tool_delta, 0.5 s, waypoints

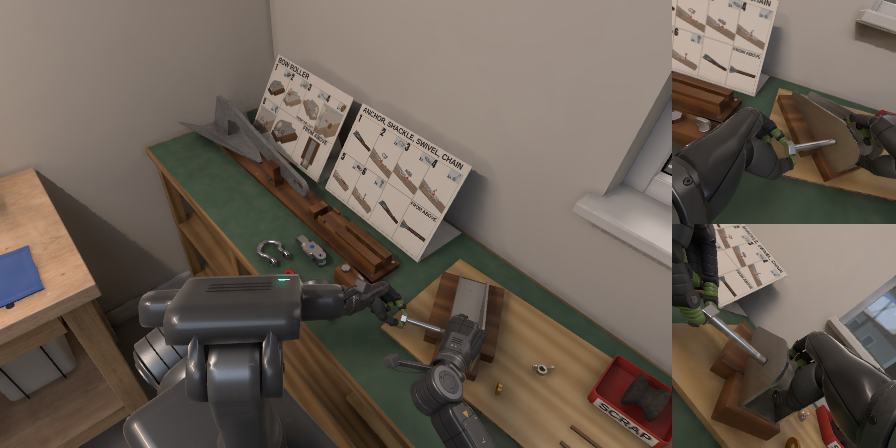R 288 851 541, 43 80 42, 30 -57 77, 28, tips 15 17 124, 15 75 125, 6 45 63, -10 43 56, -22 42 51. L 159 855 597, 71 65 -29, -37 -1 -93, 9, tips 15 -30 124, 15 -64 126, 7 -45 63, -10 -43 56, -22 -42 51. Base. Camera 941, 1 69 73, 100 -1 0

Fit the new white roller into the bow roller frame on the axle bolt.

R500500499500500500485t502521496i503481496m500499501r500500500l501499500 L508500509500500500491t502485496i502514496m500500500r500500500l500500500 B500500500
